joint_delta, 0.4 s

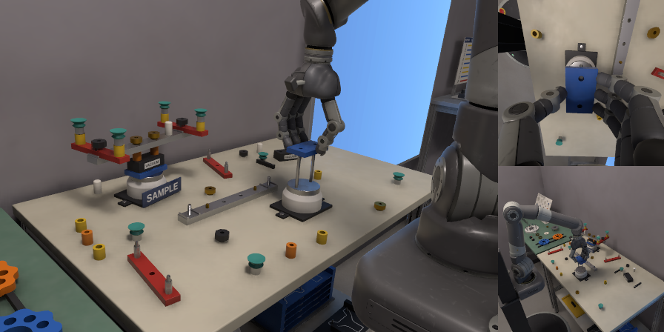R joints 60 0 44 119 -20 71 -36, 449 -112 166, 1 0 -100, 100 1 1, 46, tips 0 -36 175, 30 33 178, 0 33 178, -30 33 178. Torso joints 680. Base. Camera -74 634 428, 64 -68 -34, -71 -70 6

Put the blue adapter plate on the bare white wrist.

R497508500506499485511485t500523494i500488497m500488497r500488497
